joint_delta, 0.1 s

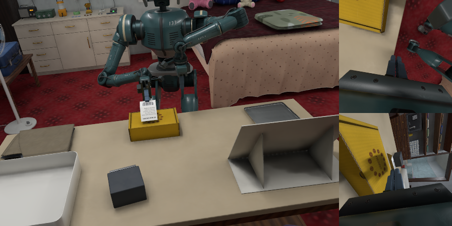R joints 29 26 -59 119 -24 -63 -28, 508 -37 943, 95 22 -24, 24 5 97, 0. L joints 113 35 -116 118 101 -71 0, 383 121 958, 1 0 -100, -97 -23 -1, 4. Torso joints 387. Base. Camera 1716 275 1593, -85 -15 -51, -12 99 -8

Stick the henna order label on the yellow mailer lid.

R498501500502496501501500 L501501500502500500501503 B503499500
